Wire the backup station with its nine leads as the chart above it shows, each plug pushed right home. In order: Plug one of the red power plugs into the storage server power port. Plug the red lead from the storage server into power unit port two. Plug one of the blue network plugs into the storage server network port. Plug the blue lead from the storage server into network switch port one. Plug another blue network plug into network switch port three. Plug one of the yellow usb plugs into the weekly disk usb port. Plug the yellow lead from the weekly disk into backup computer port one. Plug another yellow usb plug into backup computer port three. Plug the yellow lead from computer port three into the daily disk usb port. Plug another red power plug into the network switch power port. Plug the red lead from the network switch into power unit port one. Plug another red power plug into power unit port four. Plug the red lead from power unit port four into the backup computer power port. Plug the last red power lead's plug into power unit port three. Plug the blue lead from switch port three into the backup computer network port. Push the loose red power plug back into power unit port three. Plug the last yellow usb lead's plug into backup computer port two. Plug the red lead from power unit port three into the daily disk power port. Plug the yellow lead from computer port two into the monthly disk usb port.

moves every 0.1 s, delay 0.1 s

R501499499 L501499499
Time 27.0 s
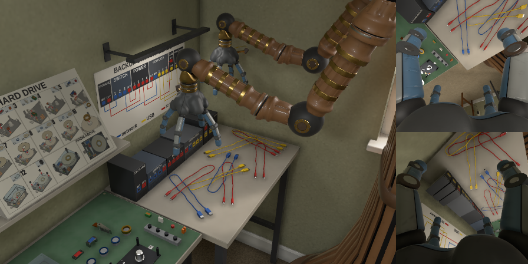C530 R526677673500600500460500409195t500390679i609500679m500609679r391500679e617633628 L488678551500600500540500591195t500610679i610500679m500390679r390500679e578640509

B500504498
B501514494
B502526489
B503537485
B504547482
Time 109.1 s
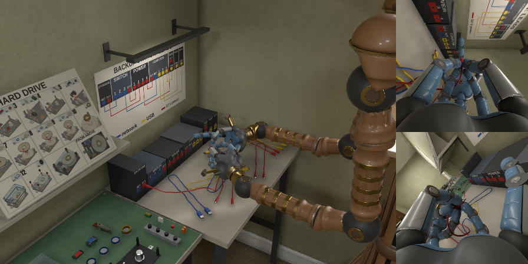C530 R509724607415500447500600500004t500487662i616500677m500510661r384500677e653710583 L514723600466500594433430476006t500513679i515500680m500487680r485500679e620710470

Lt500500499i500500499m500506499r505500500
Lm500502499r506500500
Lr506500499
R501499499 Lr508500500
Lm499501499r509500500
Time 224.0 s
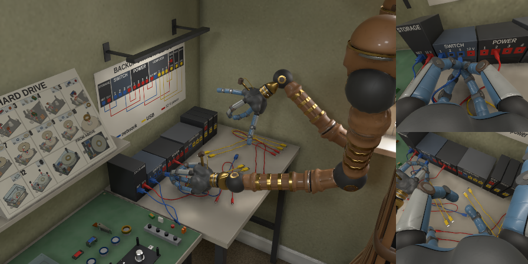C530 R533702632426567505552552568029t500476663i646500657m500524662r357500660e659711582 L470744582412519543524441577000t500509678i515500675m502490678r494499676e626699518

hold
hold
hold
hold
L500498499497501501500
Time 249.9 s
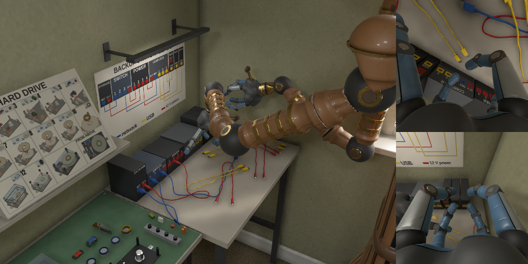C530 R534696677423541549562565545042t500469679i531500679m500531679r469500679e660711580 L511736640499598519561516423027t500524663i642500661m500477663r354500657e528662523

L503506506501506499500
hold
hold
hold
hold
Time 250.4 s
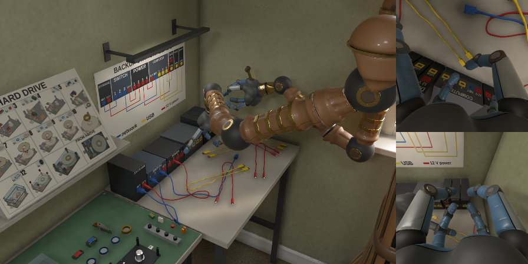C530 R534695676423540549562565545042t500469679i531500679m500531679r469500679e660711580 L512738642501598520557516420027t500524663i646500658m500477663r354500657e529662525

L500499499 B501506500
B501514500
B500516500
B500510500
hold
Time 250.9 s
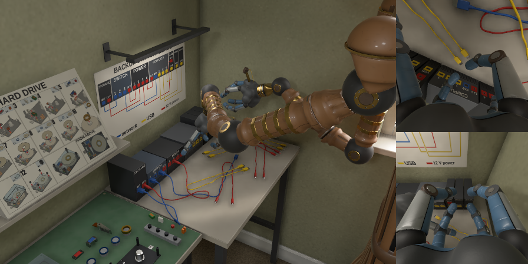C530 R530695671423540549562564545042t500469679i531500679m500531679r469500679e657711575 L508738637501598520558516420027t500524663i646500657m500477663r354500657e525662520

hold
hold
hold
hold
hold
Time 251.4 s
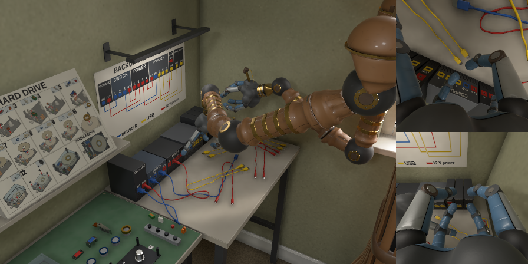C530 R531696672423540549562565545042t500469679i531500679m500531679r469500679e657711576 L509738638501598520557516420027t500524663i646500657m500477663r354500657e526662521

hold
hold
hold
L501503500499500500500
L502509500497499499500
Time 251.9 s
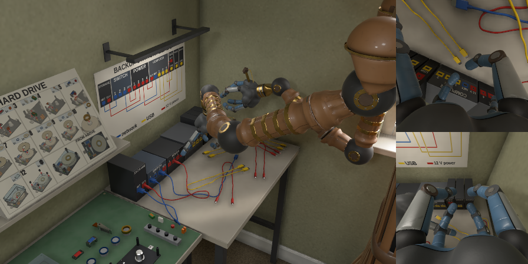C530 R531695672423540549562565545042t500469679i531500679m500531679r469500679e657711575 L509738638501598519557515420027t500524663i646500657m500477663r354500657e526662521

L504516501494499498500
L504521503492499498500
L505524503492499498500
L504524502493499498500
L503520500496499499500
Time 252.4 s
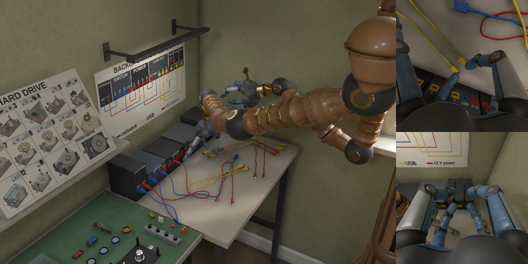C530 R531696672423541549562565545042t500469679i531500679m500531679r469500679e657711575 L511751639506600506559501420027t500524663i646500657m500477663r354500657e535656537

L502514499
L501509498500500500500
L500505497
L503502494500500501500m500499501
L506501489
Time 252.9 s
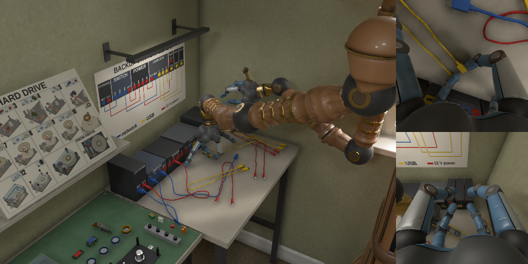C530 R531695672423540549562565545042t500469679i531500679m500531679r469500679e657711575 L512756639506600504560500420025t500524663i646500657m500479661r354500657e538656540

L507501487m500497502
L506501488
L505502492
L503504496m501500500
L501505498m500501500
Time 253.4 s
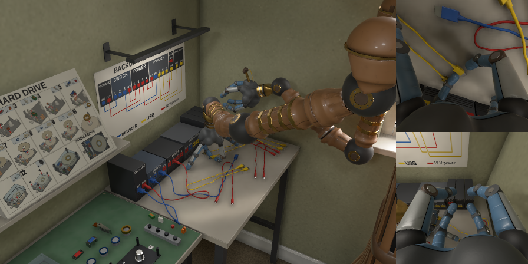C530 R531695672423540549562565545042t500469679i531500679m500531679r469500679e657711575 L514757635505600504560501420028t500524663i646500657m500476663r353499657e536661533

L501506498t500497500m500503500
L501506497t500495499m500508500
Lt500495500m500504501
Lt500495500m500504501
Lt500495500m500504501
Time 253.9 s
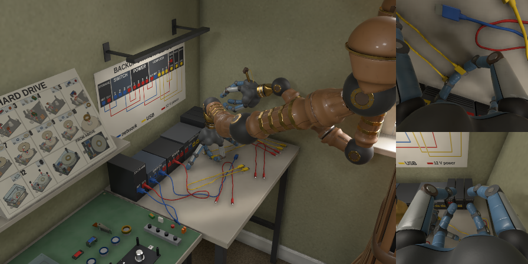C530 R531695672423540549562565545042t500469679i531500679m500531679r469500679e657711576 L514757635504600505560502420015t500518663i646500657m500483662r353500656e536661533

Lt500498500m500500501
Lt500496496i497500503m500505496r504500504
Lt500492493i493500506m501511490r507500506
Lt500490492i493500506m501514489
Li492500506m500513491r508500507
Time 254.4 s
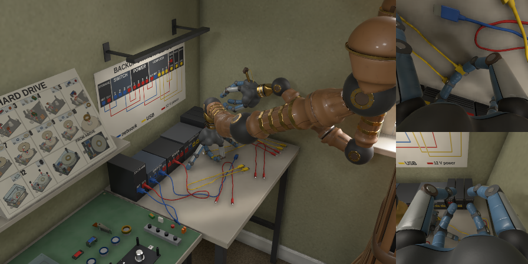C530 R531695672423540549562565545042t500469679i531500679m500531679r469500679e657711576 L514757635503600504560501420010t500516661i641500662m500486660r353500657e536661534

Lt500490493i492500506m500514491
Li492500506m500514490
Lt500489492i492500505
Li492500505
Lt500490493i492500505
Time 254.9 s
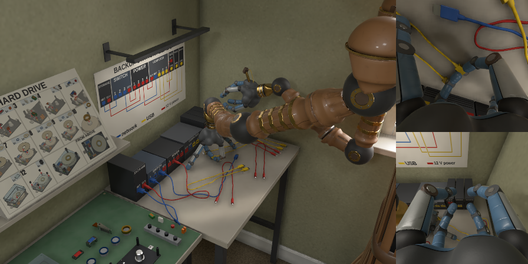C530 R531695672423540549562565545042t500469679i531500679m500531679r469500679e657711576 L514757635503600504560501420010t500516662i634500667m500486660r354499657e536661534

Li492500505m500513491
hold
L502501498
L502497498i492500505
L503490499i492500505m500513491e495495500
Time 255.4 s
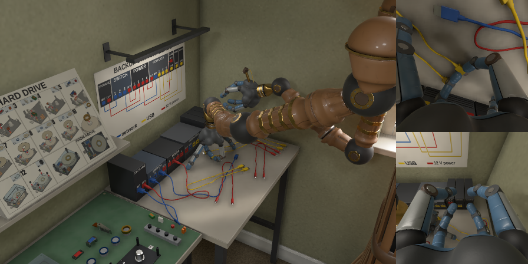C530 R531696672423541549562565545042t500469679i531500679m500531679r469500679e657711576 L514757635504600504560501420010t500515662i630500670m500486661r355499658e536661534

L504482498500501498500t500489492i492500505m500515489r507501506
L503475492501506499500t500487490i493500504m500519485r508501506
R501499497 L502473487503510500500t500486489i494500503m500520484r508500506
R500501493497500501500 L499478480506514502500r508500506
R499503490494499502500 L499485475509517503500i497500501r508500505
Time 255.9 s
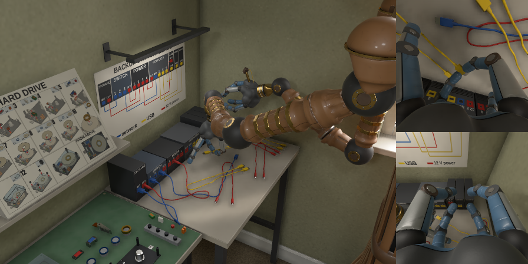C530 R531696671422541548561566543042t500469679i531500679m500531679r469500679e657711575 L515745630504600508547505412010t500515662i619500676m500485661r366500668e528663521

R499504486492498504500 L499491474513517504500i497500501r508500505e494531447
R500506482489498505500 L498495476517516505500e504537442
R500508480487498506500 L497498478519514505500i498500501r507500504
R499509478485497506500 L497498480520513505500
R499511476483497507500 L498498482522512504500
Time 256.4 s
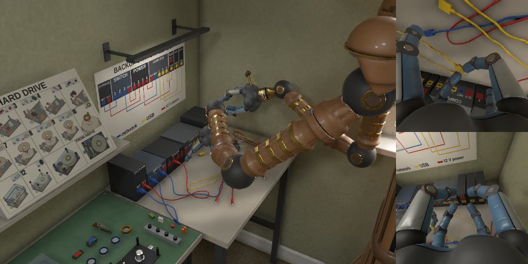C530 R530700661416542535553580529042t500469679i531500679m500531679r469500679e658711569 L513742619501592539518538409009t500515662i616500677m500485661r377500674e529682489

R499512474482497508500 L497497484523510503500r504500502
R498512473482497507500 L497496485524509502500
R499512473482496507500 L497494485525508502500
R499513473482496508500 L496492486525506501500e533521464
R499513473482497508500 L496491486524506500500r502500501
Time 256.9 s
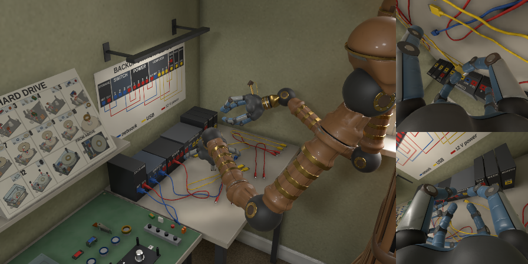C530 R529707645409538516538592501042t500469679i531500679m500531679r469500679e659711559 L512738612506565575502575434009t500515662i616500677m500485661r381500676e547697463

R498513473482497508500 L494491485524505500500
R498513473482496508500 L493489485525503500500
R499513472481496508500 L493487486525501499500
R499514470480496509500 L492486485525501499500
R498518463475495510500e498496480 L491485482525501499500
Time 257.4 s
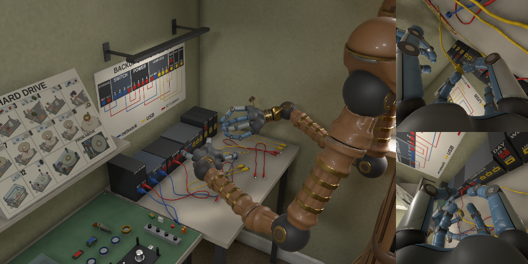C530 R527714629403525498524592469042t500469679i531500679m500531679r469500679e660710549 L508730605510524596499597476009t500515662i616500677m500485661r382500677e566705456

R497520459472495512500e497495479 L490485481522500499500
R497519461474495512500e498496482 L491489485515500499500
R498516467478496509500 L494493489508501499500
R499511478485497506500 L498497494
R500507486491498504500 L501499498501500500500
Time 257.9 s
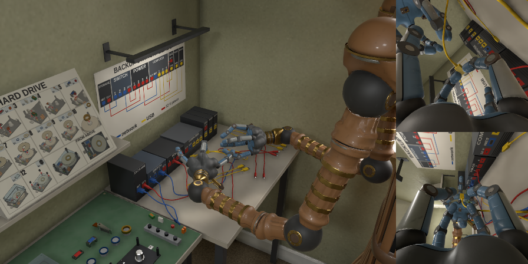C530 R525723609401502484512573433042t500469679i531500679m500531679r469500679e659707539 L503724598511501599500600499009t500515662i616500677m500485661r382500677e572707459

R501503493 L502499500501500500500
R501500498
L501500500
hold
R500499499t500504500i496500500m500496500r504500500
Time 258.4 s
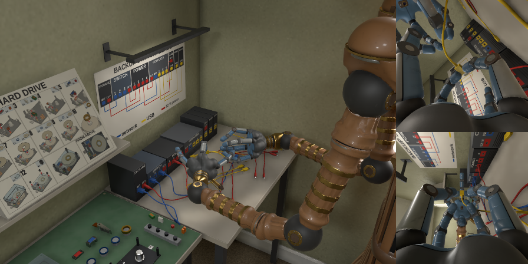C530 R525724608401500483512571430042t500469679i531500679m500531679r469500679e659707539 L503724598511500599500600500009t500515662i616500677m500485661r382500677e572707459

R498499496499499501500t500505500i495500500m500495500r505500500
R495499492498499501500t500505500i494500500r506500500
R490500487498500500500t500505500i494500500m500495500r506500500
R485500484498500500500t500503499i496500498m500496498r504500498
R482499484498500500500t500501500i499500500m499499500r501500500
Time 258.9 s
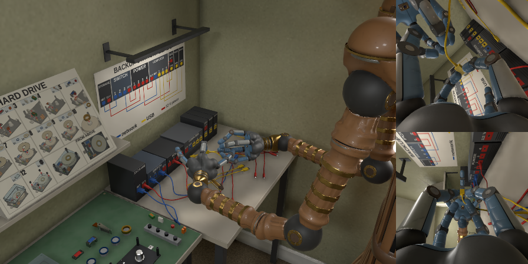C530 R520724602402499482512569428029t500476679i524500679m501525679r476500679e659707539 L503724598511500599500600500010t500515662i616500677m500485661r382500677e572707459

R481499485498500500500t500502499i496500498m499497499r504500498
R483499489t500506497i490500496m499491496r510500496
R487499494t500500501i500500501m500501500r500500501
R492498497t500500501i500500501m500500501r500500501
R496498498t500502499i497500498m500497499r503500498
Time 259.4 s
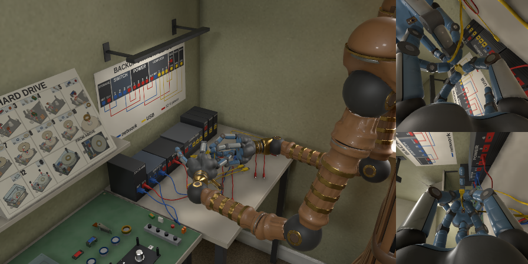C530 R511724597402499482513567427024t500478679i520500678m501521677r480500678e658708542 L503724598511500599500600500010t500515662i616500677m500485661r382500677e572707459

Rt500499500i503500501m499502502r498500501
Ri503500501m499503502
Rt500501502i501500503m499502503r499500503
Rt500503501i497500501m499498502r503500501
Rt500504500m499497501r505500500
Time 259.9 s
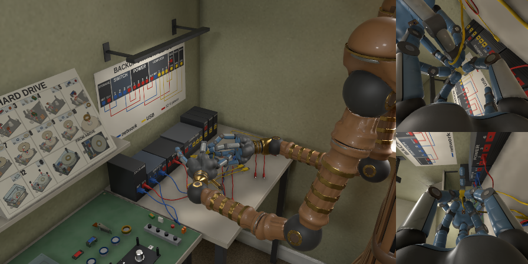C530 R511724597402499482513567427021t500480679i520500679m500521679r480500679e658708542 L503724598511500599500600500010t500515662i616500677m500485661r382500677e572707459

Rt500505500i494500500m500495500r506500500
Rt500505500i495500500m500494500r506500500
Rt500505500i494500500m500494500r506500500
Rt500505499i499500499m500494499r506500499
Rt500501500m500493499r506500499
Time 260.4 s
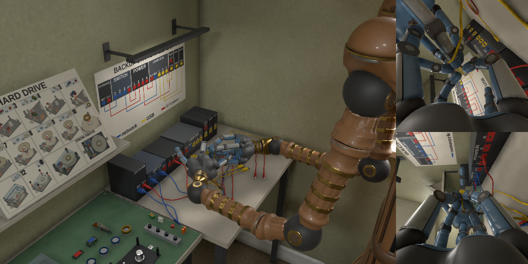C530 R511724597402499482513567427008t500486679i515500680m500514679r488500680e658708542 L503724598511500599500600500010t500515662i616500677m500485661r382500677e572707459

Rr506500500
Rt500502499i497500498m499497498r503500498
Rt500509495i486500493m499487492r513500492
Rt500516491i477500487m499478485r522500484
Rt500516491i478500487r523500485
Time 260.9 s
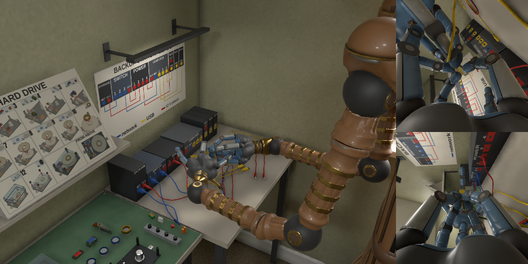C530 R511724597402499482512567427001t500490677i513499678m501511679r490500679e658708542 L503724598511500599500600500010t500515662i616500677m500485661r382500677e572707459

Rt500512493i480501488m499480487r521500486
Rt500514492i478501486m499477485r524500484
Rt500515490i475500484m499475482r526500482
Rt500516490m499474482
hold
Ri475500483
